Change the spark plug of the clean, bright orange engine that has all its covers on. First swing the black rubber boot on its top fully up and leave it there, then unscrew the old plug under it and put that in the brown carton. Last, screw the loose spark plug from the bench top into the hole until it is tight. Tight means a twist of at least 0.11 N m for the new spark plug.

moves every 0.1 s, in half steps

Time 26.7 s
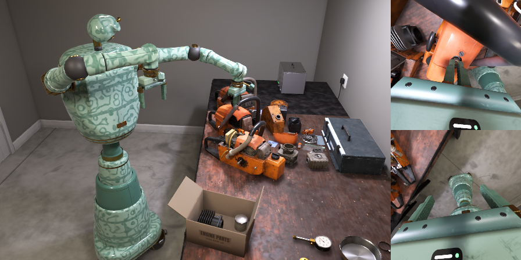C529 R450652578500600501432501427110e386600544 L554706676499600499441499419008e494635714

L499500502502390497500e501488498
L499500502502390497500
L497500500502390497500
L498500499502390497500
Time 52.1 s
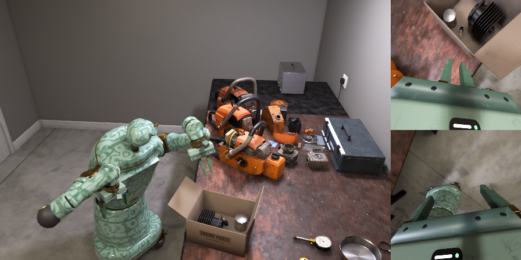C529 R403767532500600500432501427110e348739494 L510719534531588464406523475018e503716609

R499486502e496488505 Le499500502
R502484501e495482504
R499480502e494480505 L499498502500500500500e499494504
R499478502e495480506 Le502494504
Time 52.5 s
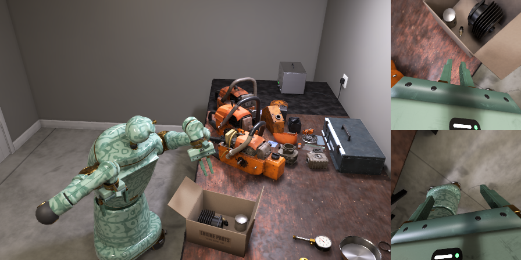C529 R403764532500600501432501427110e347735495 L510719534531588464406523475018e503716610

R499476502e494476508 Le501494506
R498472503e492474507 L498498503e501494506
R499472502e493472510 Le501496506
R500470500e493470510 Le499494504
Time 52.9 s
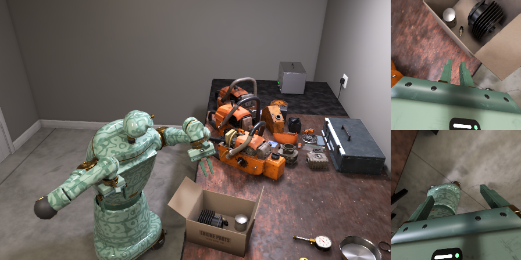C529 R403758532500600501432501427110e346730497 L510719534531588464406523475018e503714611

R499466502e492466511 Le498492506
R499466502e492464511 Le498494506
R500464500e492462511 Le497492508
R499462502498500499500e492462511 Le496490509
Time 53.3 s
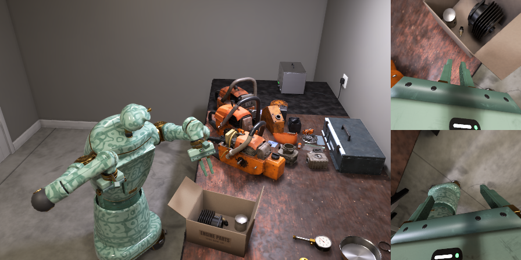C529 R403751532500600501432501427110e344721499 L510719534531588464406523475018e502713612

R499460502e490458513 L499500502e494490508
R499458502e490456513 Le494490508
R499458502e492458511 Le494490508
R500458500e493458512 Le491488508
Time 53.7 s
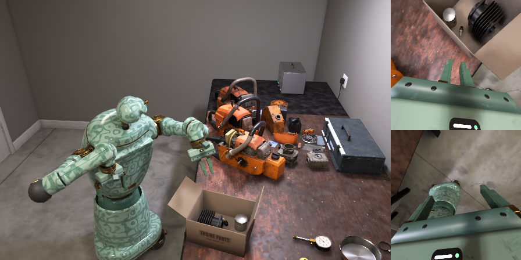C529 R403741532501600500432501427110e342712502 L510719534531588464406522475018e501710614

R499456502e490454513 Le490486510
R498456503e490452513 Le490486510
R499454502e492452514 Le490486510
R500454500e493452512 L502502501e490486510
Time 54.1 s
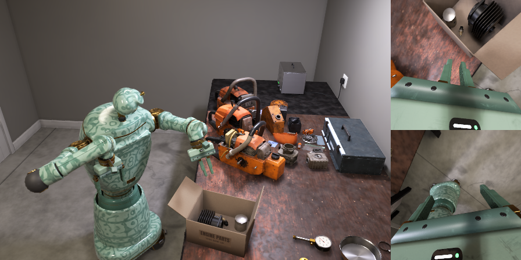C529 R403731532501600500432501427110e341702504 L510719534531588464406522475018e498707616

R500452500e493450512 L500500503e488484509
R499452502e493450512 Le487484510
R499454502e493450512 Le487482510
R500456500e493452512 Le486480509
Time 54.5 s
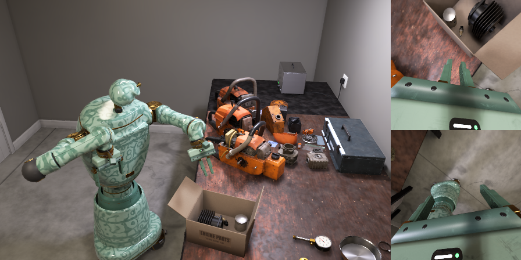C529 R403721532501600500432501427110e339691507 L510719534531588464406522475018e496704619

R500456500e493452512 Le486478509
R500454500e493450512 Le486476509
R499454502e493450512 L499498502500502500500e486478509
R499456502e493452512 Le486478509
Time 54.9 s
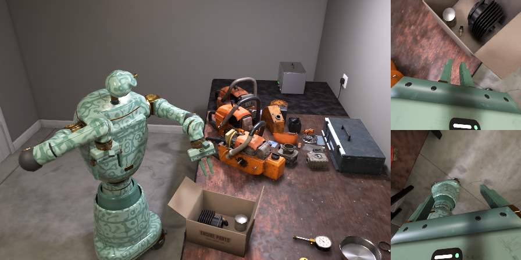C529 R403711532501600500432501427110e338680510 L510719534530588464406522476018e492699621

R500456500e494452511 Le486476509
R500456500e494452511 Le484474508
R499456502e494452511 Le484476508
R499456502e494452511 L498498503e484476508
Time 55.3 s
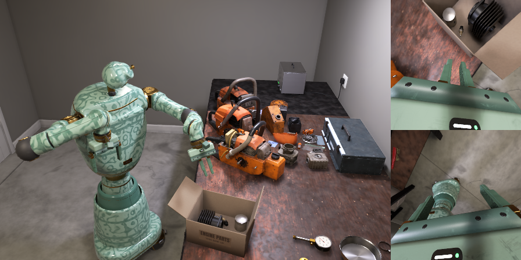C529 R403702532501600500432501427110e337669512 L510719534530588464406522476018e489693623

R500456500e494452511 Le484474508
R499458502e494452511 Le485472506
R499460502e496454509 Le484472505
R500462500e496456509 Le482472504
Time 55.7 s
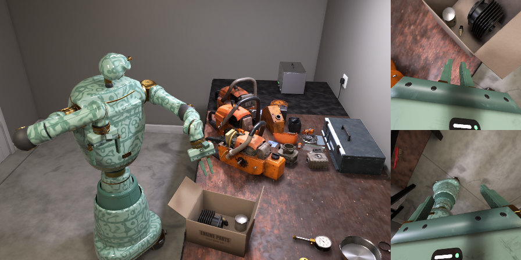C529 R403693532501600500432501427110e336659514 L510719534530588464406522475018e485688624

R500462500e496456509 L500498503501500498500e482470504
R499464502e497458508 L500498503e485472504
R499466502e497462508 L499498502500500500500e486476502
R500468500e498466506 Le489480502
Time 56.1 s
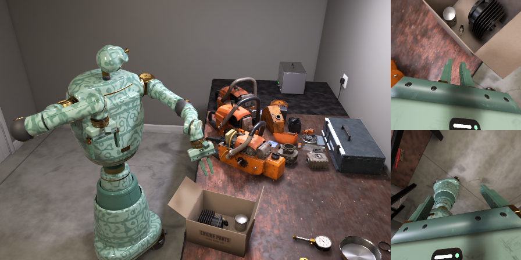C529 R403686532501600500432501427110e335650516 L510719534531588464406523475018e482682625

R500470500e498466506 Le489480502
R500470500500500500500e498468506 Le489482502
R499472502e499470504 Le489482502
R499476502e499474504 Le490484500
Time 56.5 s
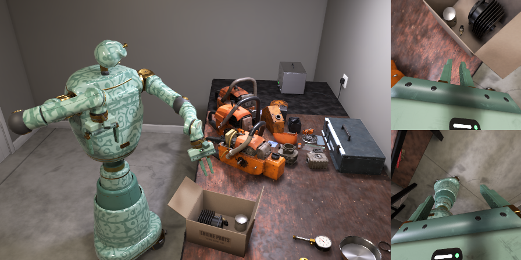C529 R403680532501600501432501427110e335643517 L510719534531588464406523475018e479678625

R500478500e499476504 L500496500e490484500
R500480500e499480504 Le491486498
R499482502e498482503 L499496502e493488500
R499486502e499484502 Le494490501
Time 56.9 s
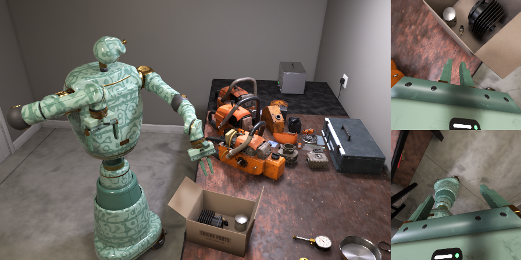C529 R404676532501600501432501427110e335639518 L510719534531588464406523475018e477675625

R500488500e499488502
R500490500e499490502
R500492500e499492502 L500496500
hold
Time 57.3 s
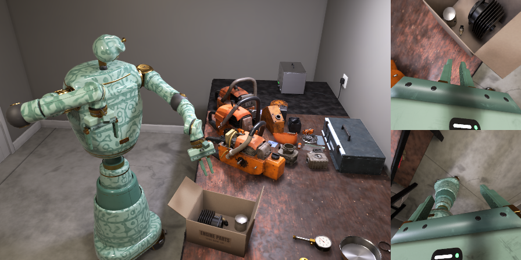C529 R404674532501600501432501427110e334636518 L510719534531588464406523475018e476673625

hold
hold
L500500517499496502516
L502502537499492502500
L505504559499486504500
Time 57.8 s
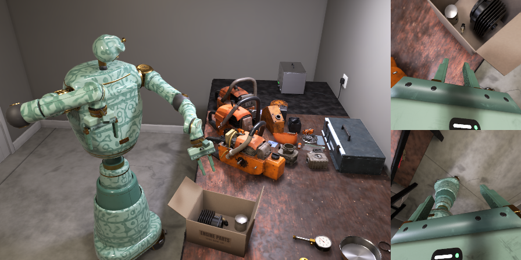C529 R404674532501600501432501427110e334636519 L510719538531588465406522472034e480675629

L505506579497480508500
L506508595497478508500
L506510602498476509500
L506510605498474509500
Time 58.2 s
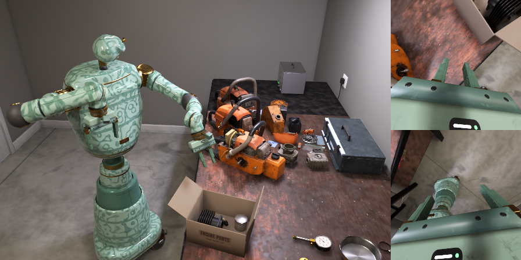C529 R404674532501600501432501427110e334636519 L511721557532589468411516457034e490682646

L506510605498474509500e536510592
L506510605498474509500
L508510606498474509500
L506510605498474509500
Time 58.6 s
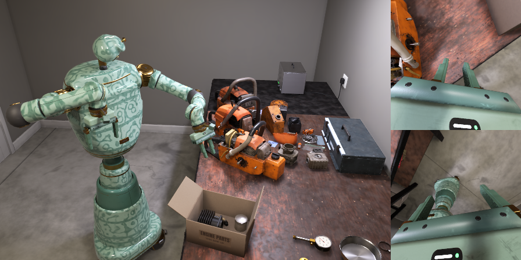C529 R404674532501600501432501427110e334636519 L513723580532590472420510441034e496685667

L506510608498474509500
L506510605498474506500
L506510608498472506500
L506510608500472507500
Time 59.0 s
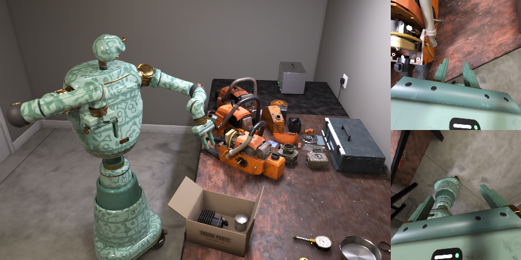C529 R404674532501600501432501427110e334636519 L514725603533591477433505426034e498684687

L506510608500474507500
L506510605498474506500
L506510605496474505500
L506510608496472505500
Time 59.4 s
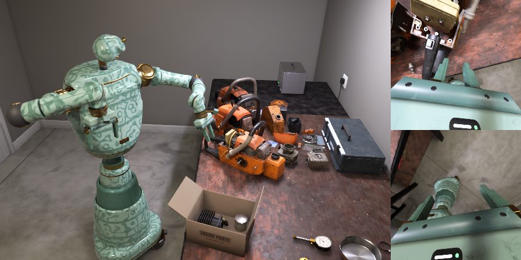C529 R404674532501600501432501427110e334636519 L515727625533592481448501414034e495678708

L506508605498474506500
L506508605498474506500
L506510605498474503500
L506510608498474503500
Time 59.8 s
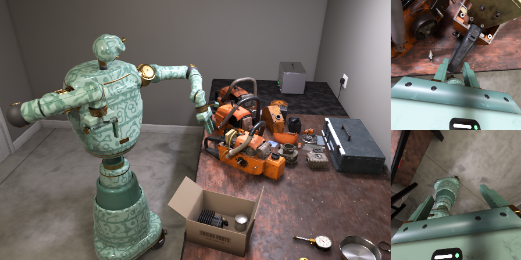C529 R404674532501600501432501427110e334636519 L517730648533593486467498406034e488667727

L507514600498474503500
L504536581498474503500
L505558554499476502500
L508568526499484502500
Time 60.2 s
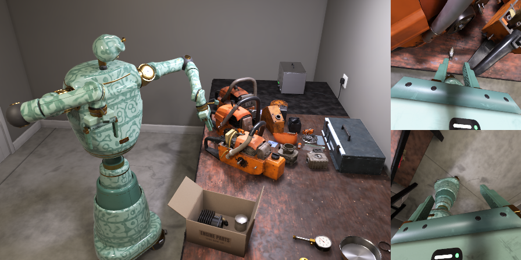C529 R403674532501600501432501427110e334636519 L518737666534594491486495401034e482658735

L512564507500492500500
L512550497500496500500
L510534497
L504516498
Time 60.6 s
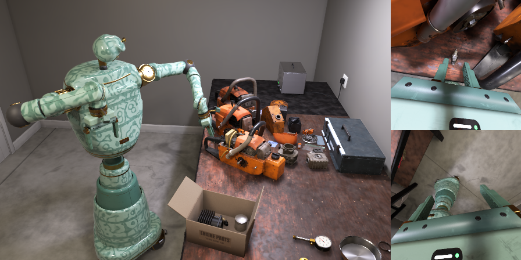C529 R404674532501600501432501427110e334636519 L520749666533594492490495401034e484664732

hold
L500498500
hold
L500502500
L502514501
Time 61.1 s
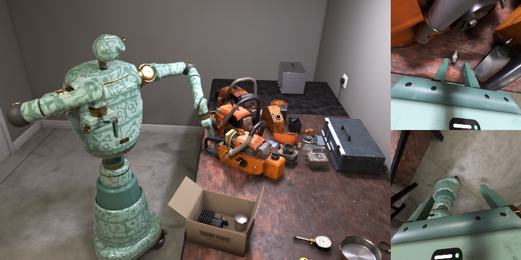C529 R404674532501600501432501427110e334636519 L521750666534594492490495401034e484664732

L505526504500502500500
L508530503
L507530500500502500500
L508526499
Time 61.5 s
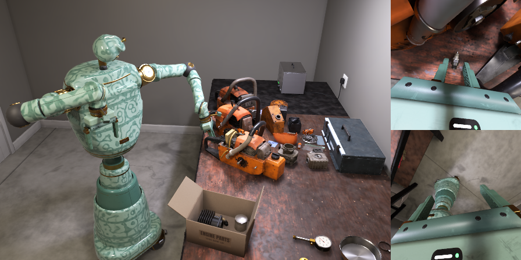C529 R404674532501600501432501427110e334636519 L522756666533594491489495401034e485667731

L507522498
L503512500
hold
hold
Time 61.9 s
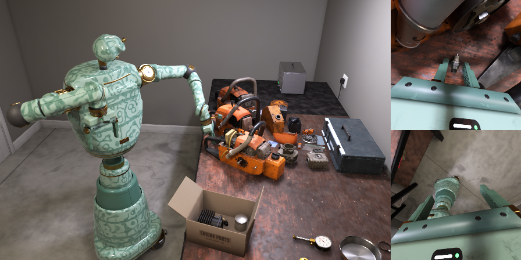C529 R404674532501600501432501427110e334636519 L523759666533594491489495401034e485670730

L500500500500500500494
L500500500
hold
hold
L499498502500500500472
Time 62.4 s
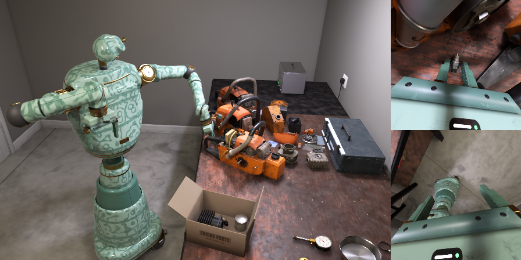C529 R404674532501600501432501427110e334636519 L523759666533594491489495401028e485670730

hold
hold
hold
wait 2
L497482500
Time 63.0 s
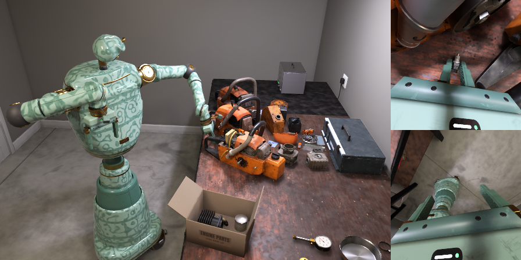C529 R404674532501600501432501427110e334636519 L523759666533594492489495401020e485670730

L494462501
L490446503500502500500
L488438503502506501500
L490444503506516502500
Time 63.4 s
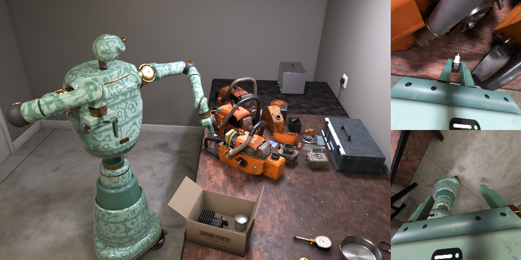C529 R404674532501600501432501427110e334636519 L521748666533594491486495401020e484663733

L494456501512528504500
L496460499515534504500
L494460501512536504500
L493458500512536504500
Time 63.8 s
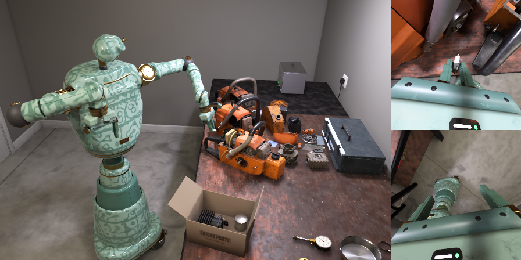C529 R404674532501600501432501427110e334636519 L520738667528596492460504409020e482659734

L492460497512534504500
L492464491512534504500
L492466484512536504500
L491470478511536506500
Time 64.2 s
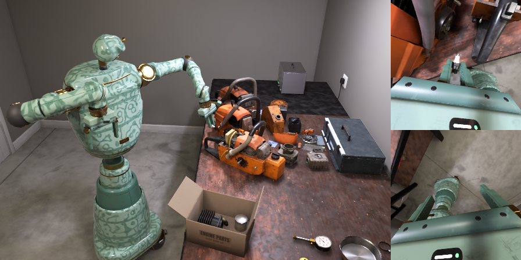C529 R404674532501600501432501427110e334636519 L518730664524597493437510423020e482658734

L490476473511536506500
L491482468509536504500
L492488464509536504500
L492494461509536504500
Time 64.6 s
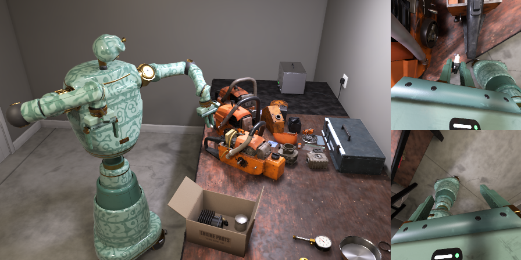C529 R404674532501600501432501427110e334636519 L516727657518598495418512445020e486663730

L492498461509536504500
L492498461506536505500e521526463
L491498458506536505500e521522463
L491498458506536505500
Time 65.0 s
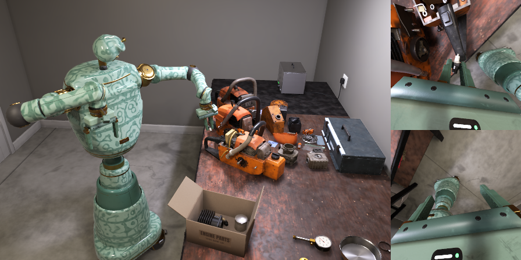C529 R404674532501600501432501427110e334636519 L514727648513599495405512470020e490669722

L492500461506536505500
L491500463505536506500
L492500461505536506500
L490500460506536505500
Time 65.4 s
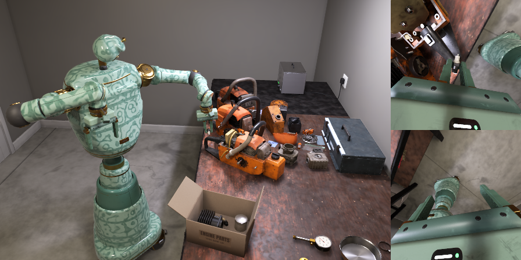C529 R404674532501600501432501427110e334636519 L513727640508600497400508498020e494674714

L490500460504536505500
L492498461504538505500
L492498461504538505500
L492498461504536505500
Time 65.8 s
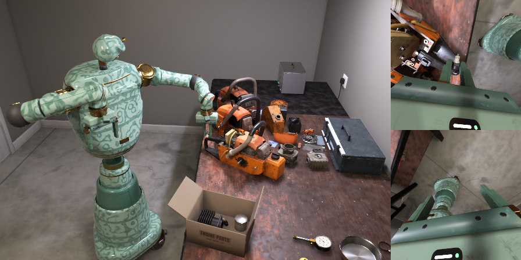C529 R404674532501600501432501427110e334636519 L511727631503600498404504526020e497678704

L492500461502536507500
L490500460501536506500
L490500460501536506500
L492498461501538506500
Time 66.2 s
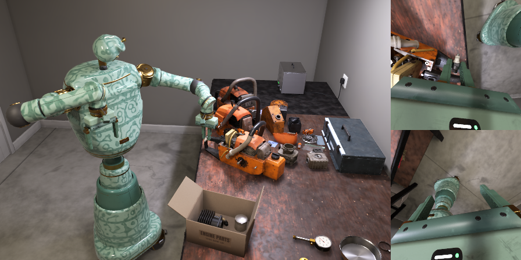C529 R404674532501600501432501427110e334636519 L509727623499600499413499549020e498680695

L492498461501538506500
L492500461500536507500
L492500461500536507500
L492498461500538507500
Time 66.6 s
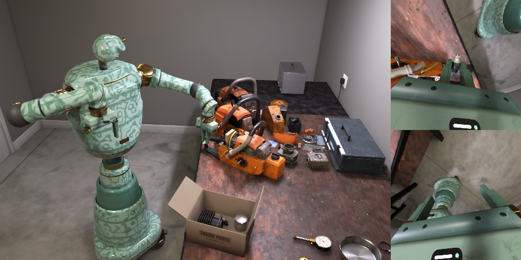C529 R404674532501600501432501427110e334636519 L508727614493600500433495574020e499682685

L492498461498536506500
L490498460498536506500
L490498460498536506500
L492500461497538508500
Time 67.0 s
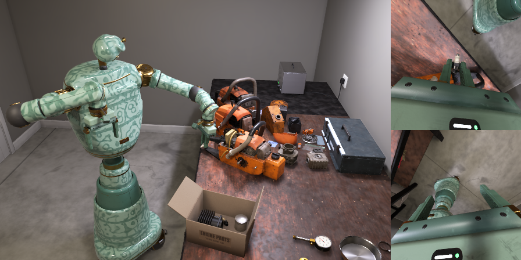C529 R404674532501600501432501427110e334636519 L506727605488599502456493590020e498684675

L492500461497538508500
L492502461497536508500
L492502461495536506500
L492506464495536506500
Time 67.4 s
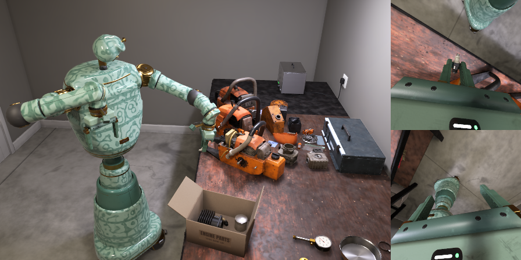C529 R404674532501600501432501427110e334636519 L505727597483599503480494598020e496685665

L494510465494536508500e481516456
L494518468494536508500
L495522474495534506500
L496514485496520505500
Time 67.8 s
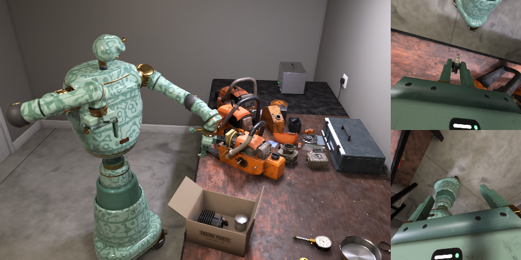C529 R404674532501600501432501427110e334636519 L503731590478597504509498600020e492688656

L499504494
L500500500498500499500
hold
hold
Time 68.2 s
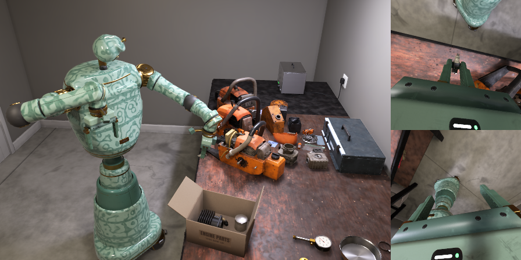C529 R404674532501600501432501427110e334636519 L503732589478597503510499599020e491689655

L502526494501510506500
L506558489499518512500
L507582490499514514500
L508590496502504514500
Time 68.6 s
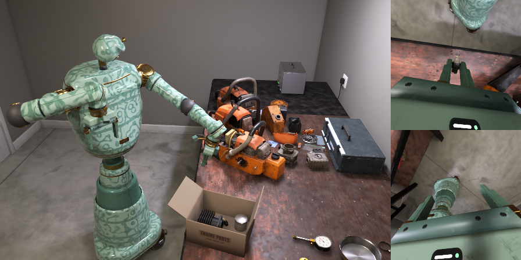C529 R404674532501600501432501427110e334636519 L505745587469595506519500598020e487692649

L504580501503500510500
L502564504
L502546501500500500500
L500532500500500500510
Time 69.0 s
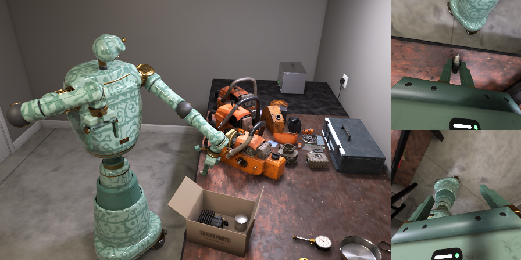C529 R404674532501600501432501427110e334636519 L505758587466594507519500598021e482692641

L502514501
hold
hold
L499500502
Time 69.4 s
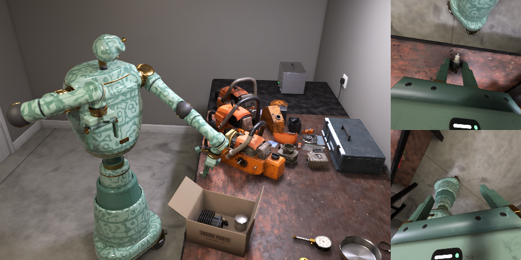C529 R404674532501600501432501427110e334636519 L506759587466594507519500598030e481692640

hold
hold
L498496499498500489500
L496494499495500476500
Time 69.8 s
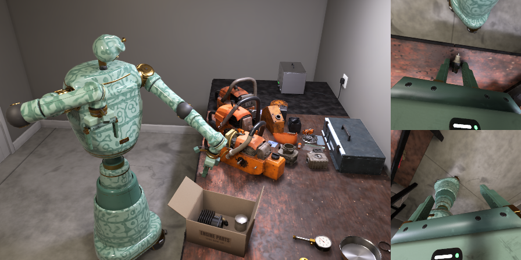C529 R404674532501600501432501427110e334636519 L505759587472596506519500598030e482694643

L494490501493500470500
L495488504492502467500
L494488501492502464500
L493488500492500464500
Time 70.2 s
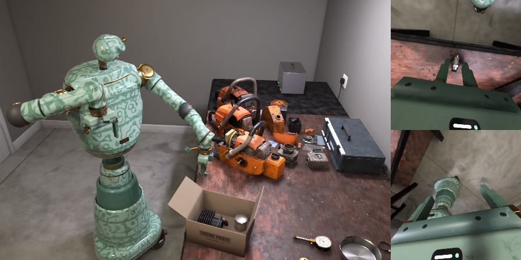C529 R404674532501600501432501427110e334636519 L504757588498600500519500598030e484701656

L493488500492500464500
L492490501493500462500
L493494502493500462500
L494496501492502464500
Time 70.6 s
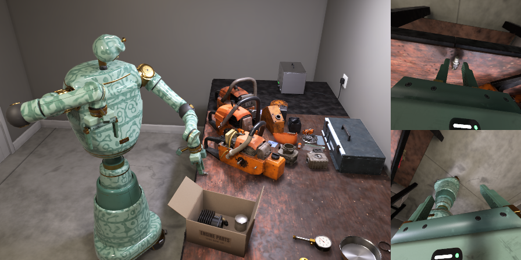C529 R404674532501600501432501427110e334636519 L503755588526597495519500598030e484705662

L494496501493502462500
L493496500493500462500
L493498500492500461500
L493498502492500464500
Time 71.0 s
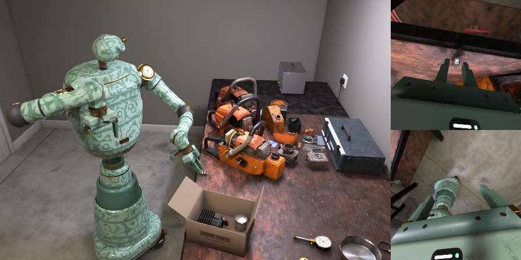C529 R404674532501600501432501427110e334636519 L502754588549587490519500598030e482708665

L493496502492500464500
L493496502493500462490
L493498500493502462500
L492502501493502462500
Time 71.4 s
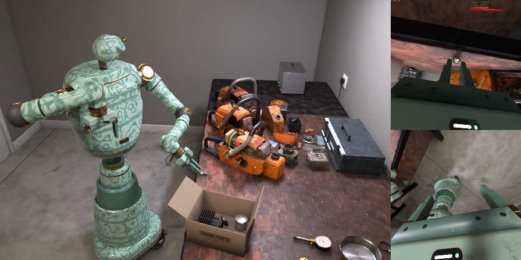C529 R404674532501600501432501427110e334636519 L500754588573567485519500598020e478712666

L493502502492500461500
L494502501492500461500
L493502500493500462500
L493502502493500462500
